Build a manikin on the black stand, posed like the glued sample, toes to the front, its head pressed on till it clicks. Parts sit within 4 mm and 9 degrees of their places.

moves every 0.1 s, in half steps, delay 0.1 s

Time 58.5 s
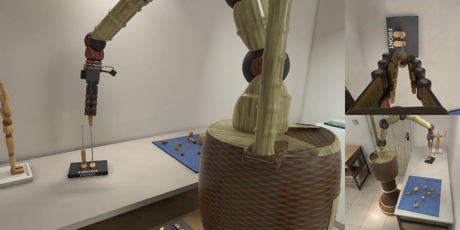C513 R416563515489599496473501596017e502442475

R500590500
R503598501
R504598500
R504596500
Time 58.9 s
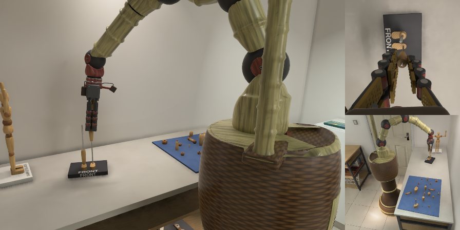C513 R415580515490599496473501596017e498449477

R503592501
R503574501
R504554500501500502514
R503528501
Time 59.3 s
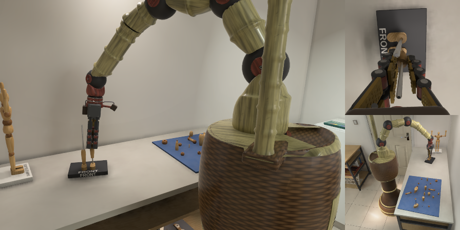C513 R416599515490599496473501596017e492460480

R504514500
R502502499
R502498499
hold
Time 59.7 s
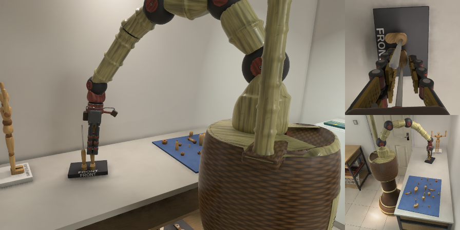C513 R416604515489599496473501596026e491463481

hold
hold
R523482506
R547468512
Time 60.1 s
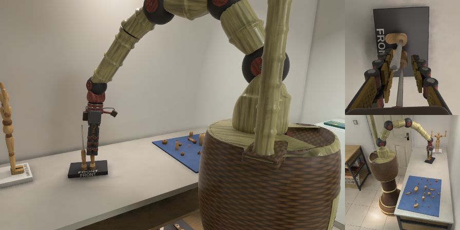C513 R415604515489599496473501596031e491463481

R580468525
R601486532
R612498540499500498500
R607500547
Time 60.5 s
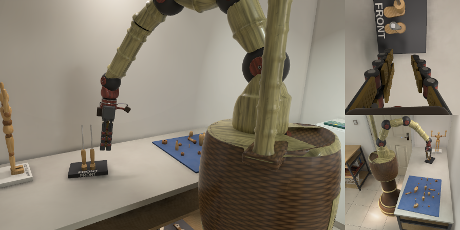C513 R431600520489599496473500596031e499456482

R605500552501500497500
R607502551500500496500
R607500551
R608500550501500497500
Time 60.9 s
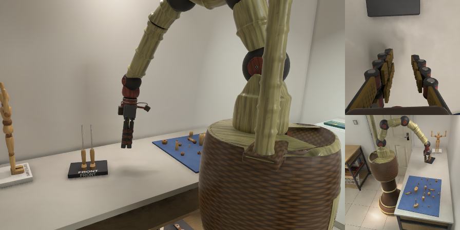C513 R452600530490599496473501596031e510451488

R607498551503500496500
R606498550
R604500550
R605500552501500497500
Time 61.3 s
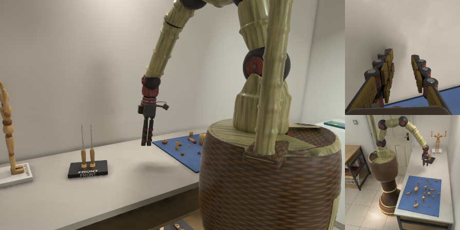C513 R473601541491600497473501596031e520449494

R605500552
R606500550503500496500
R606500550502500495500
R604498550
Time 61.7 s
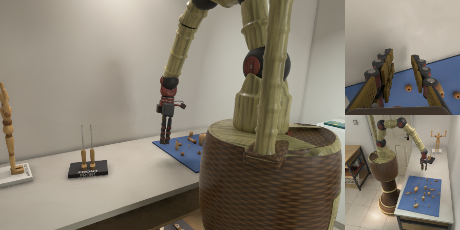C513 R494601552492600497473500596031e531448500

R604498550
R606500550503500496500
R606500550
R604500550
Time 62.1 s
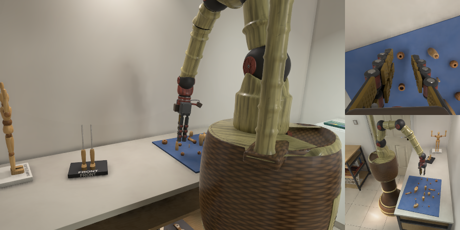C513 R515602562493600498472500596031e541448505

R603500549
R604500550502500495500
R604498550
R602498551
